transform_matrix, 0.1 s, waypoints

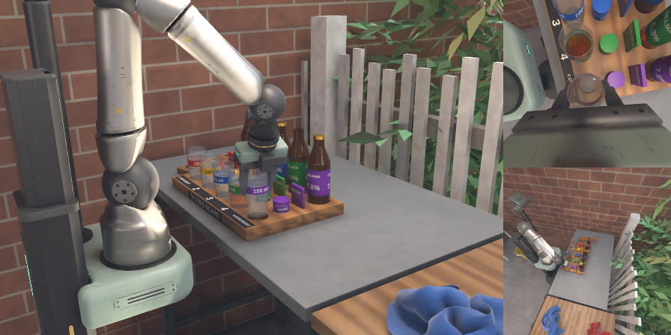R 322 -33 103, 5 34 -94, 99 -13 0, 55. Base. Camera -235 -1000 522, 47 83 -32, 86 -50 -3
matrix: 0.120 0.992 0.048 0.322 0.932 -0.129 0.337 -0.033 0.341 0.004 -0.940 0.103; gripper: 0.055
base: 0.000 0.000 0.000

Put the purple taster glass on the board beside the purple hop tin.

matrix: 0.120 0.992 0.048 0.323 0.932 -0.130 0.337 -0.035 0.341 0.004 -0.940 0.100; gripper: 0.051
base: 0.000 0.001 0.000
